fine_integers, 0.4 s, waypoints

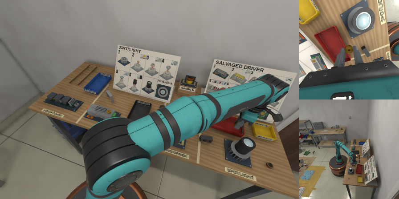R 704 -319 137, 0 -1 -100, -100 -9 0, 25. Base. Camera 158 -193 674, 56 40 -73, 60 -80 2
70366,-31913,13723,23198,-21158,102,2459,0,0,0

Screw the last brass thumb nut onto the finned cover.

62415,-15268,13959,27809,-14718,-24,32,1,3,2
